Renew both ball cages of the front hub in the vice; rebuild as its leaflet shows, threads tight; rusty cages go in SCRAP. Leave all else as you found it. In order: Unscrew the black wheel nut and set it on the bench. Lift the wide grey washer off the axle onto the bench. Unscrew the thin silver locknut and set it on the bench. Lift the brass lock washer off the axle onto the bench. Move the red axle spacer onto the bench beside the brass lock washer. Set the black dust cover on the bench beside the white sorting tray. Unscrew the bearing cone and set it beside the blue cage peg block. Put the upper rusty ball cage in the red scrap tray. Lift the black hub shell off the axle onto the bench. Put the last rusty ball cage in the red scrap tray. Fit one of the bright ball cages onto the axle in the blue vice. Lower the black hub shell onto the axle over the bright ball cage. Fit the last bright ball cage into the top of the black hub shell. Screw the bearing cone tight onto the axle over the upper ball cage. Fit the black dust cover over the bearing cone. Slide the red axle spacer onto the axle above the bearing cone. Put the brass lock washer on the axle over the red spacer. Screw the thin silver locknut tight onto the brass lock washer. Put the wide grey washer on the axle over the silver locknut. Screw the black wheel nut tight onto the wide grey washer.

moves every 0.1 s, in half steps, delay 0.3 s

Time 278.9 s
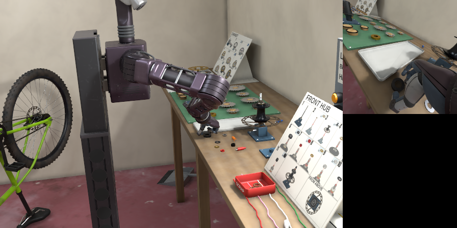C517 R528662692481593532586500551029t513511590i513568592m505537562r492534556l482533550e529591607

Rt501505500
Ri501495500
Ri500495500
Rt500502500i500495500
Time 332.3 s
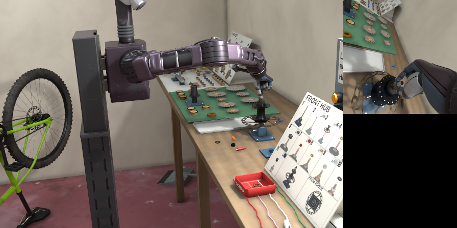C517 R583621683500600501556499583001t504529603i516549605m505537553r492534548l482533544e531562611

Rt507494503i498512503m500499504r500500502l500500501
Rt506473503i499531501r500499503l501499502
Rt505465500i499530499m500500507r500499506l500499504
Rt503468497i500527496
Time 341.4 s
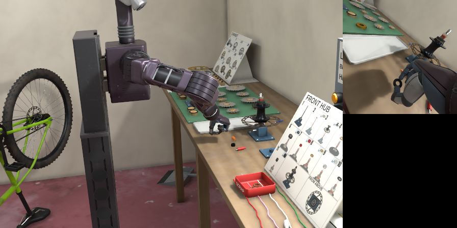C517 R538653673490598518586500551009t515523591i515553592m505536557r491534551l482533546e519585591

R561392517e504416518
R579408519e511434526
R595428524e520450538
R607442526
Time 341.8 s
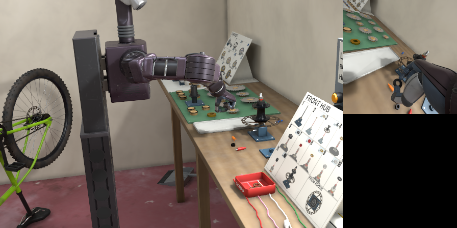C517 R546630674490598518586500551009t515523591i515553592m505536557r492535551l482534546e518569591

R609462525
R599476522500502500500
R583490517
R562500514t500503498i500495498
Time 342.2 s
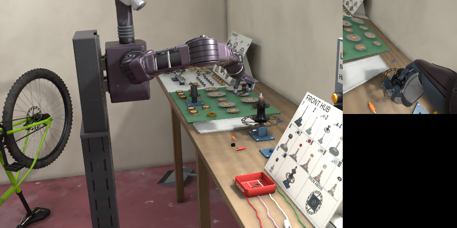C517 R566616679489598518586500551009t515523591i515553592m505536557r492535551l482534546e522558598

R538512510m500501499r500500499l500500499
R518518504t500504498m500501498
R505514502t500503498r500501498
Rt500502499i501496498r500501499
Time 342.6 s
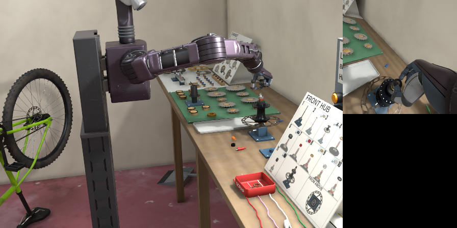C517 R582614682489598518586501551009t515523591i515553592m505536557r492535551l482534546e528558607

Rm500500501r500500501
hold
Rl500500501
hold
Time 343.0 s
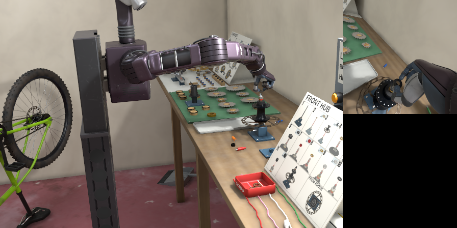C517 R584616682489598518586500551009t515523591i515553592m505537555r492535549l482534545e530560609

hold
R496498501
hold
R496498501
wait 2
R498506501
R498512501e500498500
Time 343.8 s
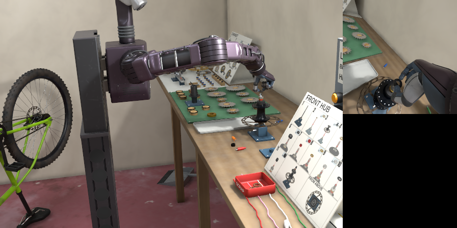C517 R583616682489598518586500551009t515523591i515553592m505537556r492535551l482534546e530560609

R498516501
R499516503
R498518501
R498516501i500497499m500500501
R498510501500498500500t500501500i500499500
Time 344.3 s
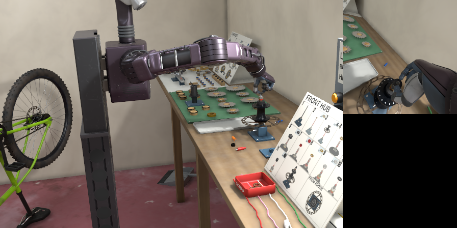C517 R584618682489598518586500551010t515523591i515553592m505537556r492535551l482534546e530560609

Rt500499500i500501500m500500499
Rt500496500i500503500m500500499
Rt499494500i499506500
Rt499496500i499507500m500499503r500500502l500500501
